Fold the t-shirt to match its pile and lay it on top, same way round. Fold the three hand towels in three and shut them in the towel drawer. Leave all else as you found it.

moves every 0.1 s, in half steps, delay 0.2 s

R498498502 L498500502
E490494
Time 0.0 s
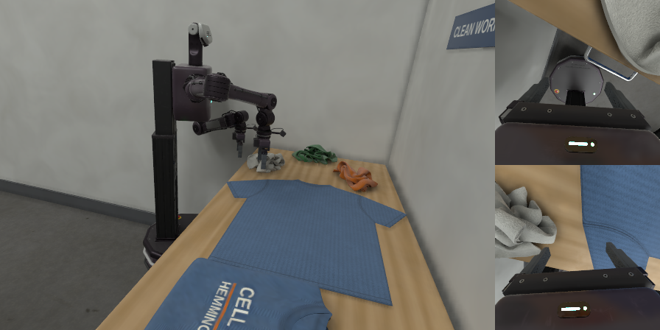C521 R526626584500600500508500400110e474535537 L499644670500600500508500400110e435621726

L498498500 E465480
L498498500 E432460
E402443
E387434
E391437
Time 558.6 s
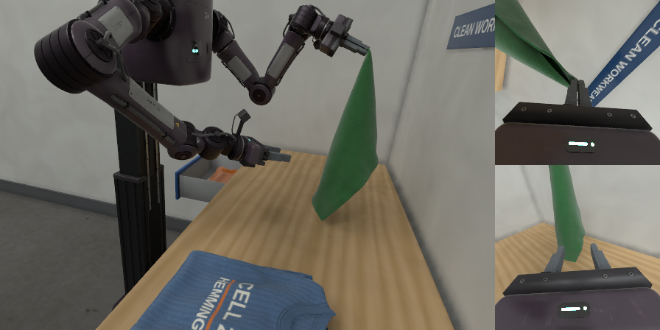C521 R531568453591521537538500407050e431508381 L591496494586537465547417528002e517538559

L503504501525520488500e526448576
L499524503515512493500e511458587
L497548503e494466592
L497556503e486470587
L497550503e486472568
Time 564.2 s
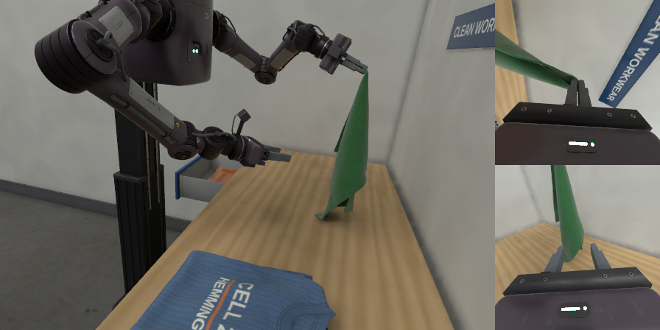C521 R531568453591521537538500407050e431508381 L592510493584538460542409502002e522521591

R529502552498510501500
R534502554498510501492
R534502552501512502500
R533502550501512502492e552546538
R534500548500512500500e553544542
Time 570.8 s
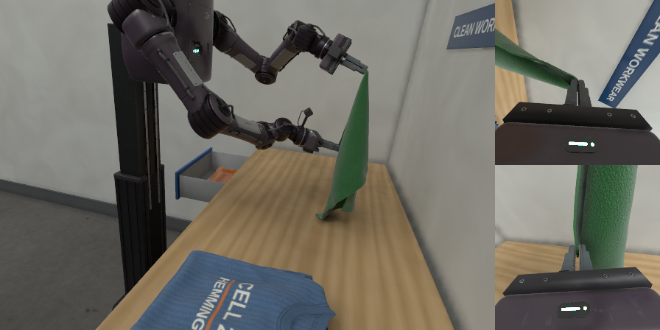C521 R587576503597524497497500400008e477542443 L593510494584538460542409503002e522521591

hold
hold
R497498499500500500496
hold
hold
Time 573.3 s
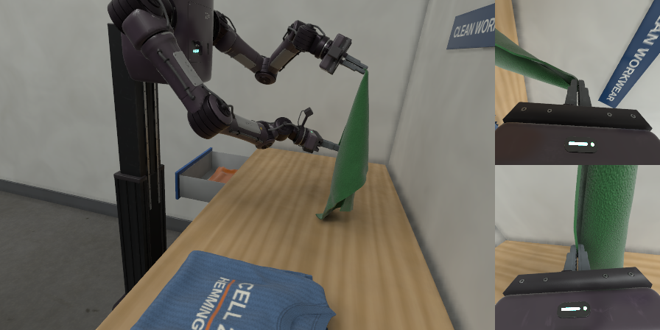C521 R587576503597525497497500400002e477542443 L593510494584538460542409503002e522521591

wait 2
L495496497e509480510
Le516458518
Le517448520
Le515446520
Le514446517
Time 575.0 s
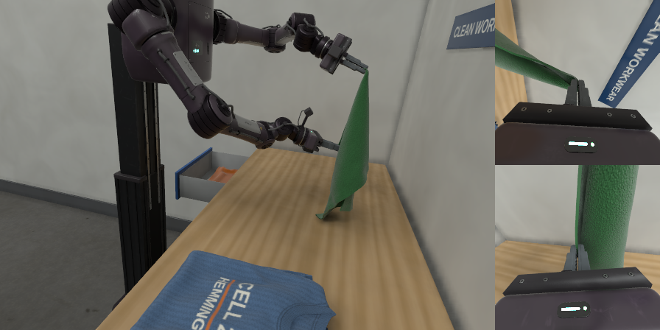C521 R587576503597525497497500400002e477542443 L593510494584538460542409503002e529488600

R453474503501504504500 L499488498478488511500
R446470503501504504500 L501486497473484515500
R446470501501504502500e498498488 L501486497471482516500
R453470496499506503500 L501488497471482516500
R462472491499506504500 L501490496471482514500
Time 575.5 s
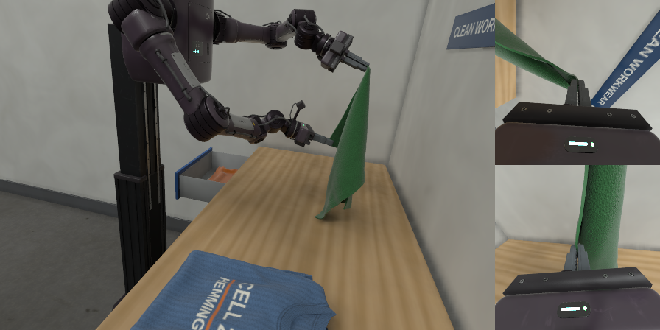C521 R578571504596527495495500400002e475543439 L593508494584538462549415521002e530485598

R470474486499504504500 L501490497471482514500
R479474481495502504500 L501492497471484514500
R486476475489500506500 L501494497469484514500
R488478470485498505500 L499494498469484514500
R487480466481496506500 L501494497468486512500
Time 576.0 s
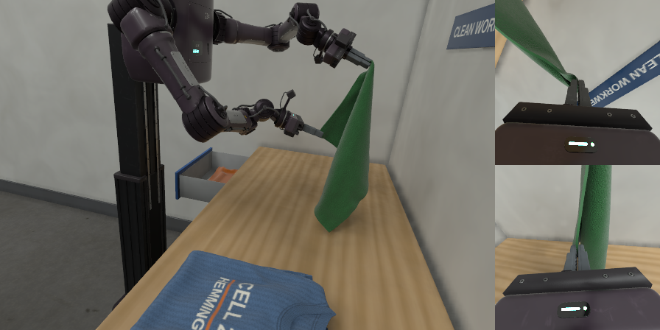C521 R569564501595531492492498400002e475542436 L595506494585540465553433552002e532488594

R486480463481496506500e507480464 L501496497470486512500
R485480459481496506500e506478460 L502494499470486512500
R483482455481496506500e500480460 L501496497468486512500
R483484453481496506500e495480459 L501496497468484512500
R483482453481496506500 L499496498468484512500
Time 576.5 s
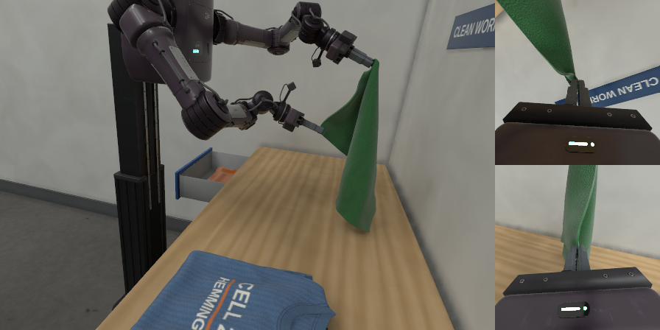C521 R566559492593535490496481402002e477538426 L596505493584541465551459575002e532491593

R483482455481496506500 L501494497468486512500
R483482455481496506500 L501496497468486512500
R484484457482496508500 L501498497470486512500
R485482461482496508500 L501498497470486512500
R488480462482494508500 L501498497468484512500
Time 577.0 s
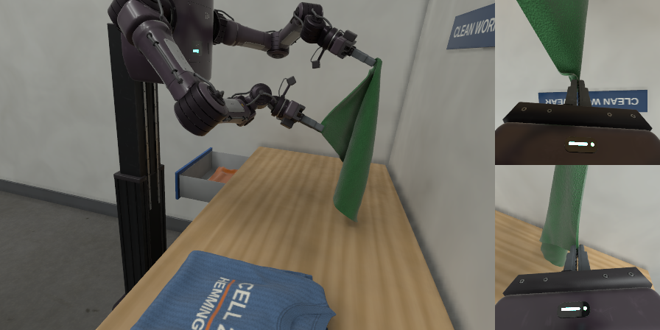C521 R562554479591539487502464407002e475532415 L598505493584540465542490590002e532494593

R493482460482494508500 L501498497468484512500
R499482458480494509500 L501502497471486514500
R503482457480492509500 L503504497471486514500
R507482456482492510500 L503506497468486512500e499510496
R511484456482492510500 L501504497468484512500
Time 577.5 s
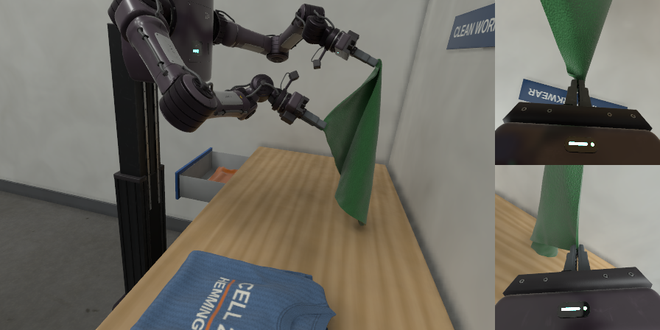C521 R561550468589544484510448415002e469528405 L599505493584540465528522593002e532498591

R513482456480492509500 L502504499468484512500
R517482457480492509500 L504508499468486512500
R520482458482492510500 L503508497470486512500
R519482460480492511500 L504506499470486512500
R519478460480492509500 L504506499469486514500
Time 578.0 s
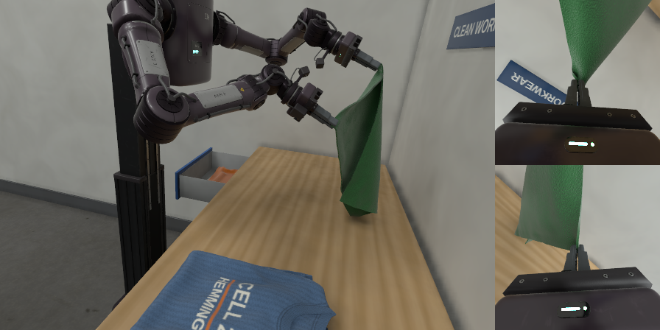C521 R565545455585549482522435427002e457535403 L601508492584540465511552585002e531502591

R518476465482492508500 L501506497469488516500
R517476467482492510500 L501508497472492517500
R516474472484492509500 L501506497473496521500
R515472474486492509500 L499508496475500527500
R516470472486490509500 L499508498476502529500
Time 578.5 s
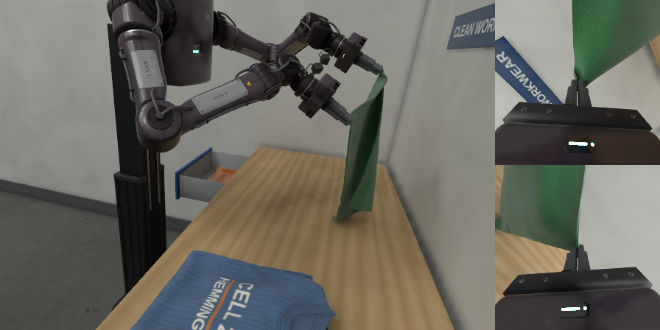C521 R571540445582553479534426442002e454543411 L603510491583542463492574567002e530507589

R516468472484490509500 L499508498477502526500
R517466474484490509500 L499506498477502526500
R517464474486490509500 L501504497475500527500
R517464475486490509500 L501504497475500527500
R515464476486490509500 L500506500475502527500
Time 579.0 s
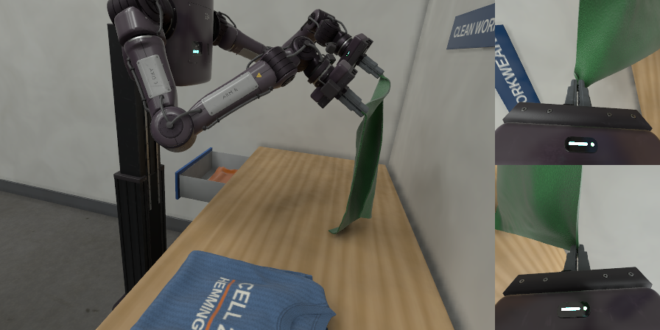C521 R576532437579558479545422456002e460546422 L604513491570552451472583549002e530510588

R516462478486490509500 L500506500475502527500
R517460480486492509500 L500504500475502527500
R517462482486492509500 L500502500477502526500
R516466484488492508500 L500502500480502523500
R510470486489494506500 L497502499485500518500
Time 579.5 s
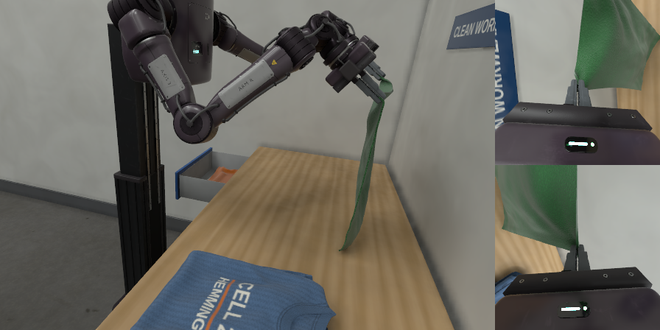C521 R582522431575562478556422471002e472543431 L605515490555555437450582529002e529512587

R505478490493494504500 L497500499489500512500
R500488494
L496498499498500501500
hold
R496498499
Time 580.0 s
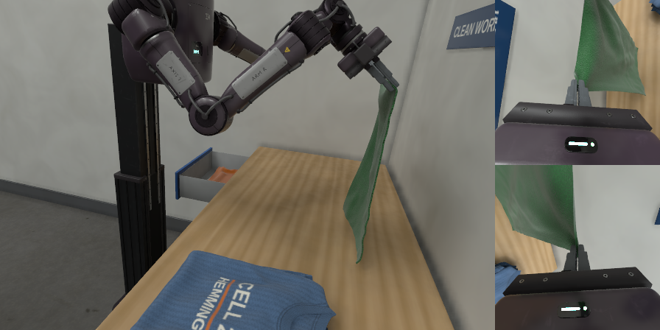C521 R586516428573564478561423481002e479539434 L605515490546554430439577520002e529514586

hold
hold
L497498497
hold
hold
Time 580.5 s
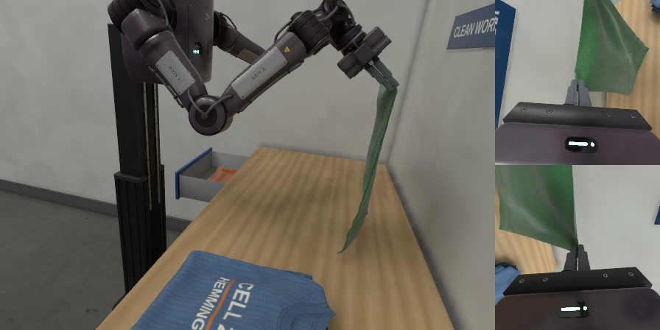C521 R586516428573564478561423480002e479539434 L605516490546554430439577519002e529514586

hold
hold
hold
hold
hold
